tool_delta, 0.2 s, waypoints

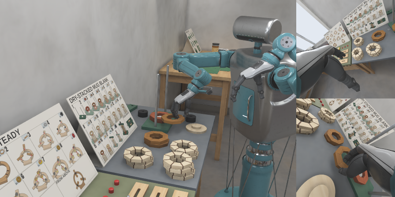R 185 576 1477, 0 100 -1, -96 0 -27, 18, tips 15 30 124, 21 63 125, 4 63 125. L 376 346 1108, 0 100 0, 97 0 25, 96, tips 15 12 123, 21 -106 124, 4 -106 125. Base. Camera 652, 1 31 95, 100 -4 0

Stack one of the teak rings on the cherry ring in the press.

R450502496501499511485t502523492i499485495m500493497 L500500500500500500500 B500500500
